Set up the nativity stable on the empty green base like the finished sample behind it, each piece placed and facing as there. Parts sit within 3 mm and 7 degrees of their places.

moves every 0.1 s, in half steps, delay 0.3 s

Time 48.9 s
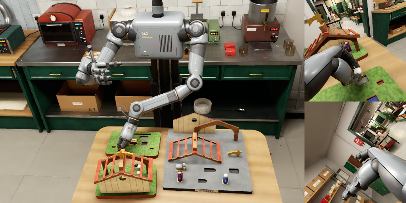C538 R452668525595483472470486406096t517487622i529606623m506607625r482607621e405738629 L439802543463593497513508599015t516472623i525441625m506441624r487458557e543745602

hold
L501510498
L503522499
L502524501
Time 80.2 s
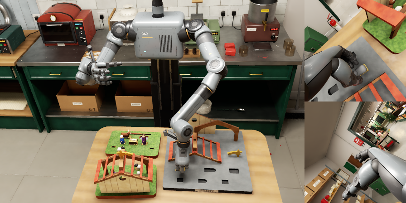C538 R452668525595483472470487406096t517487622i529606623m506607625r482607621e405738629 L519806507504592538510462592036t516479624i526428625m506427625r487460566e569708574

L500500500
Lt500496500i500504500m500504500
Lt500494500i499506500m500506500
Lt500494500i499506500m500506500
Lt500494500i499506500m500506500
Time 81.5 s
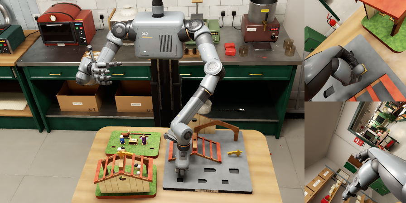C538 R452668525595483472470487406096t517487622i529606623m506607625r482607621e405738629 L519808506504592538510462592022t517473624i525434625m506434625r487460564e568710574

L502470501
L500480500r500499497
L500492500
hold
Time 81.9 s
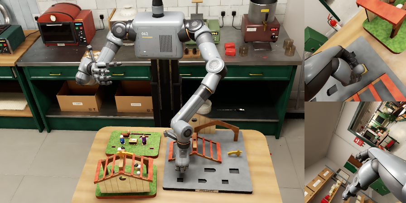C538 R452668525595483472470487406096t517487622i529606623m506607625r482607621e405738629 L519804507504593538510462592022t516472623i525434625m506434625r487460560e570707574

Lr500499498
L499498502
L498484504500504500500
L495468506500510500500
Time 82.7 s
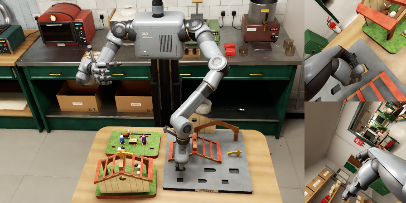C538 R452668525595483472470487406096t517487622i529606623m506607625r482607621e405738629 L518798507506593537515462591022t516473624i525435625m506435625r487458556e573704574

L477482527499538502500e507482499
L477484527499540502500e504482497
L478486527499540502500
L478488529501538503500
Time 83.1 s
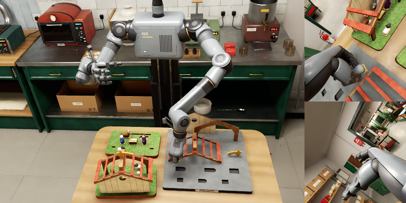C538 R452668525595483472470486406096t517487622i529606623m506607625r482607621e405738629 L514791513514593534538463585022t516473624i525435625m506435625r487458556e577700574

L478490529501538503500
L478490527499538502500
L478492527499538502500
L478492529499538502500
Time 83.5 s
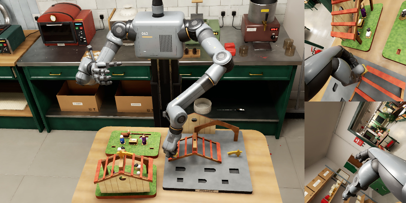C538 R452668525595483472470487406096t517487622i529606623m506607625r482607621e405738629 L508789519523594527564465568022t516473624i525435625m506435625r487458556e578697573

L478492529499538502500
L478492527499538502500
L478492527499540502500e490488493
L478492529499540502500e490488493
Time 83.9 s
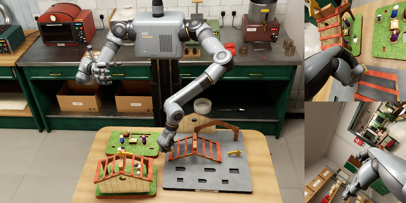C538 R452668525595483472470487406096t517487622i529606623m506607625r482607621e405738629 L504787524528594520580466550022t516473624i525435625m506435625r487458556e578697573

L478492529499538502500e493496497
L478492527499538502500
L480492528500538500500
L479494530500538500500
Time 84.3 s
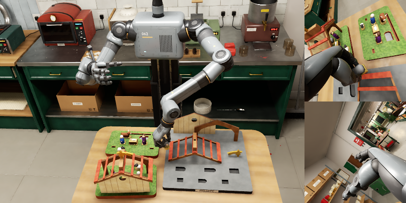C538 R452668525595483472470487406096t517487622i529606623m506607625r482607621e405738629 L500786530531595510591467525022t516473624i525435625m506435625r487458556e577695573

L480492528499538502500
L480492528501538503500
L478492527501538503500
L478492527502538501500
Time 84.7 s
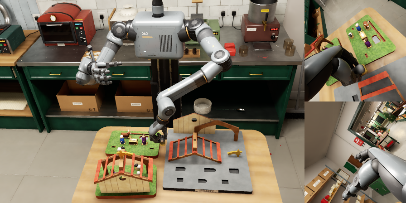C538 R452668525595483472470487406096t517487622i529606623m506607625r482607621e405738629 L495784536532595500595468498022t516473624i525435625m506435625r487458556e575695572

L480492528502538501500
L480492528502538501500e481494493
L480492528502538501500
L481492526502540501500
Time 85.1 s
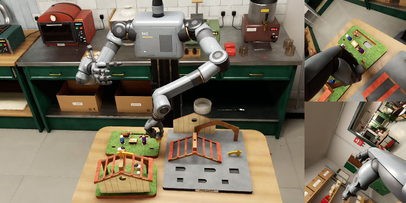C538 R452668525595483472470487406096t517487622i529606623m506607625r482607621e405738629 L491782541529595492591469471022t516473624i525435625m506435625r487458556e572695571

L480492528504540502500
L480492528504538502500
L481492526502538501500
L481494526502538501500
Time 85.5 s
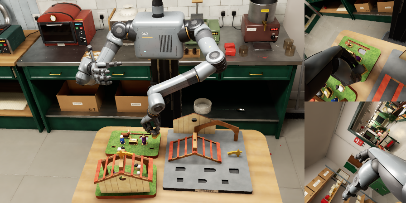C538 R452668525595483472470487406096t517487622i529606623m506607625r482607621e405738628 L486781548524596484576471442022t516473624i525435625m506435625r487458556e567695570

L481494526502538501500
L480494528502538501500e473496496
L478494527502538501500
L481498526502538501500
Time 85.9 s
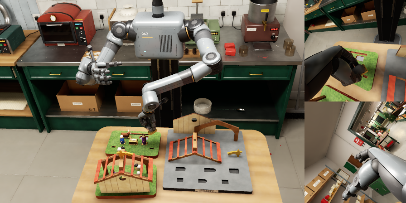C538 R452668525595483472470487406096t517487622i529606623m506607625r482607621e405738628 L482779554518596479557472423022t516473624i525435625m506435625r487458556e563696569

L481502526502538501500
L481504526501538503500
L481508526501538503500
L481516526502538501500
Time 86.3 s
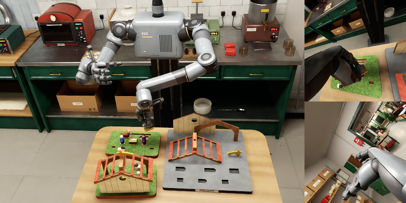C538 R452668525595483472470487406096t517487622i529606623m506607625r482607621e405738629 L477779559511596476533474409022t516473624i525435625m506435625r487458556e557696569

L481528526502538501500e463512503
L481540526502538501500
L484556521502532501500
L489568515500524500500
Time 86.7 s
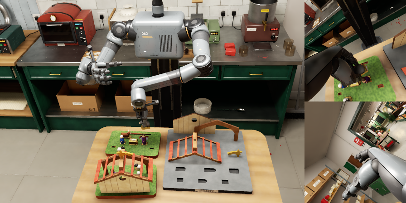C538 R452668525595483472470487406096t517487622i529606623m506607625r482607621e405738629 L473782565502597475506475403022t516473624i525435625m506435625r487458556e550699570

L494562508500512500500
L498546504499504502500
L502526501
hold
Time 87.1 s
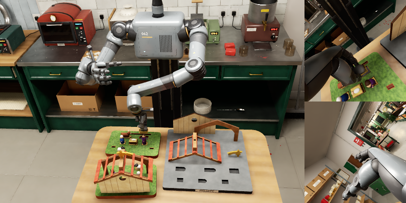C538 R452668525595483472470487406096t517487622i529606623m506607625r482607621e405738629 L470794568498597476489476404022t516473624i525435625m506435625r487458556e544704571

L500500500500500500500
hold
hold
L497510505
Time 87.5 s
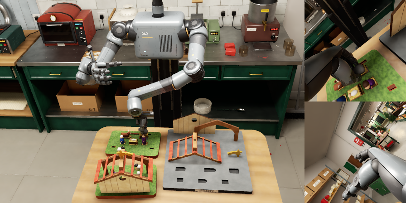C538 R452668525595483472470486406096t517487622i529606623m506607625r482607621e405738629 L470799568497597476488475404022t516473624i525435625m506435625r487458556e542708573

L497520507
L497528505e486510507
L499528502
L499524502
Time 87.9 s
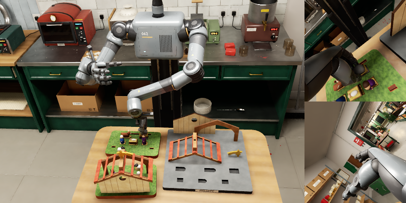C538 R452668525595483472470487406096t517487622i529606623m506607625r482607621e405738629 L469801569497597476488476404022t516473624i525435625m506435625r487458556e541709574

L500518500
L500516500
L500514500t503486497m500507498r500499500
L500508500
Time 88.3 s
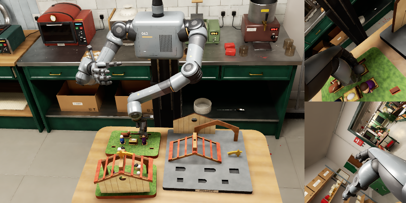C538 R452668525595483472470487406096t517487622i529606623m506607625r482607621e405738629 L469806570497597476488476404022t516473624i525435625m506435625r487458556e539711575

hold
hold
L500502500
L500504500
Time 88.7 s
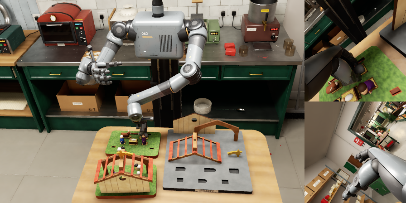C538 R452668525595483472470487406096t517487622i529606623m506607625r482607621e405738629 L469808570497597476488476404022t517473624i525435625m506435625r486457556e538713576

hold
hold
Lt501493499i500504499m500503499
Lt500499500i500499500m500500501
Lt500501500m500499500
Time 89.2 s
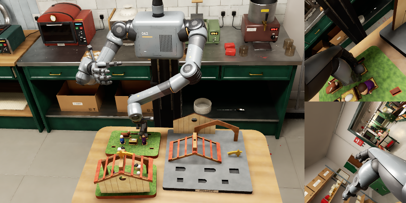C538 R452668525595483472470486406096t517487622i529606623m506607625r482607621e405738629 L469808570497597476488476404023t517474624i525435625m506435625r486457556e538713576

Lt500501500i500498500m500498500
Lt500502500i500498500m500498500
Lt500502500i500497500m500497500
Lt500505500i501494500m500494500r500501504
Lt500504499m500495499r500501505
Lr500501505
Lr500501505
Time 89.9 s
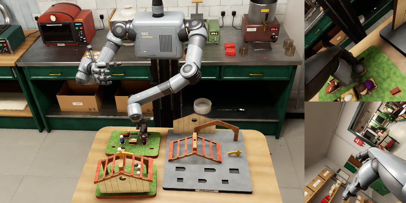C538 R452668525595483472470487406096t517487622i529606623m506607625r482607621e405738629 L469809569497597476488476404029t517476624i525431625m506432625r486457557e538713576

Lr500501505
Lt500499500i500501499r500501504
L502492501
L502474501
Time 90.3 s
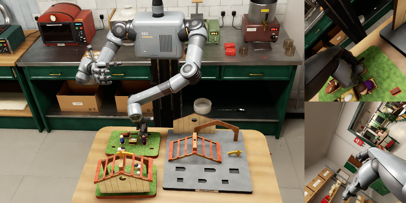C538 R452668525595483472470487406096t517487622i529606623m506607625r482607621e405738629 L469809570497597476488476404036t517480623i526427625m506427624r487459564e538713576

L504450497
L508426497502500501500
L517408497e542446476
L529402498504500502500e553440476
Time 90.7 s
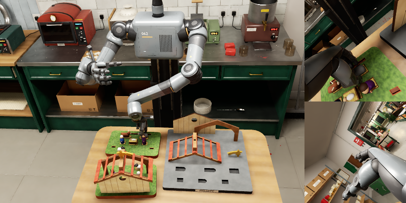C538 R452668525595483472470487406096t517487622i529606623m506607625r482607621e405738629 L469803569497597476488475404035t517479623i526428624m506427624r487460566e540710574

L544404496505500504500t500496500i500503500m500505500e566444482
L556410493506500505500e578450490
L570420491507502508500t500496500i500503500e585458498
L582432490507502508500t500497500i500503500m500503500e596462507
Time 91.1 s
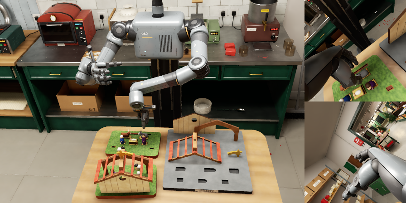C538 R452668525595483472470487406096t517487622i529606623m506607625r482607621e405738629 L474785569495597477489477403035t517479623i526428624m506427624r487460566e548701570

L592444488509500509500i500503500e598468517
L597456486511500510500t500498500i500500501e600470527
L603468486511500510500t500499500i500500501e600472536
L605478487511502510500t500499500m500501500
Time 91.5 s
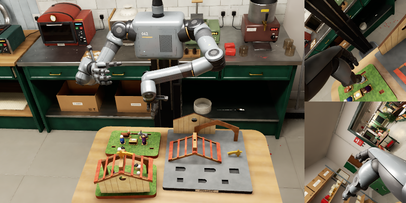C538 R452668525595483472470487406096t517487622i529606623m506607625r482607621e405738629 L489769567490598481489480403025t517474623i525432624m506433624r487460566e567692569

L606486485510502511500t500494499i500504499m500504499r500500499
L607494484510500511500t500499500i500502499m500501500r500500501
L606500485511500510500i500501500m500499501e566486548
L606506485511500510500t500503501m500498501r500500501e553480547
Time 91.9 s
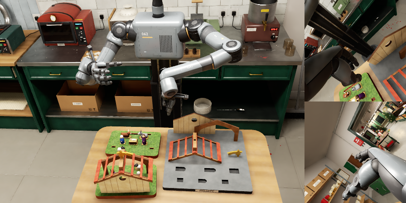C538 R452668525595483472470487406096t517487622i529606623m506607625r482607621e405738628 L514762563480597489490487401022t517472623i525433625m506435624r487460566e593685579

L606510485510502511500
L606514485510502511500
L606518485510500511500
L604522485508500511500
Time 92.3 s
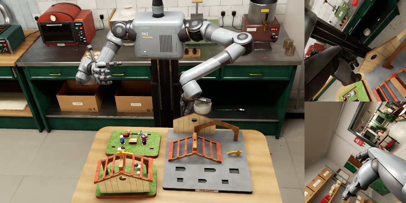C538 R452668525595483472470487406096t517487622i529606623m506607625r482607621e405738629 L536763560472596497490494401022t517472624i525434625m506434625r487460567e605682590

L600524485509502509500
L597524486509502509500e510504516
L580522489507500508500e506504507
L559516492505500504500e503504504
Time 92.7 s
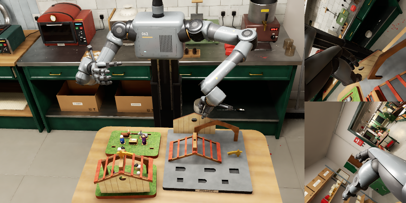C538 R452668525595483472470487406096t517487622i529606623m506607625r482607621e405738628 L556767558465594503490499401023t517473624i525434625m506434625r487460567e611682596

L535510496
L514504498500500500500
L503500499500500500500
hold
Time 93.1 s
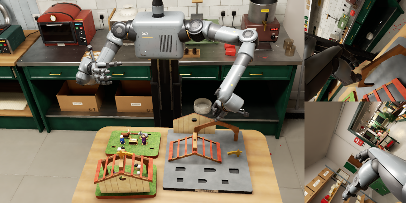C538 R452668525595483472470486406096t517487622i529606623m506607625r482607621e405738629 L572771556460591508489504401023t517473624i525434625m506434625r487460567e612683598

hold
hold
L498516504
L497532507
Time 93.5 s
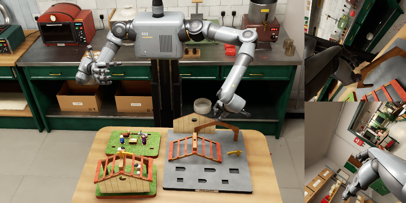C538 R452668525595483472470487406096t517487622i529606623m506607625r482607621e405738629 L573771555460591508489504401023t517473624i525434625m506434625r487460567e612683598

L498538508
L500534504498500499500
L499522502
hold
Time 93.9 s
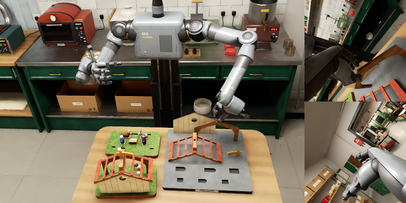C538 R452668525595483472470487406096t517487622i529606623m506607625r482607621e405738629 L572776557460591508489504401023t517473624i525434625m506434625r487460567e612686597

hold
Lt500496500i500503500m500503500
Lt500494500i499506500m500506500
Lt500494500
Lt500494500i499506500m500506500
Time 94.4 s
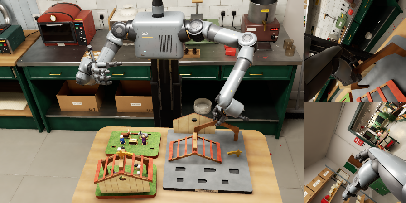C538 R452668525595483472470487406096t517487622i529606623m506607625r482607621e405738629 L572779557460591507489503401023t517473624i525434625m506434625r487460567e611687597

Lt500495500i499506500m500506500
Lt500495500i499506500m500506500
Lt500498499i499507499m500501499
Lt500493498i500504499m500503498
